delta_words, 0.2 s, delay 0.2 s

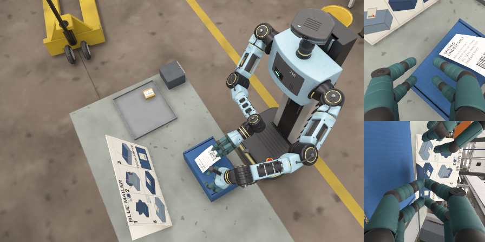R 69 1363 593, -82 34 -47, -29 -94 -17, 0, tips 19 -5 130, 19 5 130, -19 5 130, -19 -5 130. L 36 1368 463, -54 82 20, 35 0 94, 26, tips 18 21 131, 19 -21 131, -19 -21 131, -19 21 131. Base. Camera 1530, -6 87 49, 100 7 0

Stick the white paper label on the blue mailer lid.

R right 5 down 15 away 3 tipaway 2 tipright 3t500516492i500472481m500472480r500525484 L left 7 down 3 away 9 open 1t500501500i500500500m500500500r500500500 B500500500
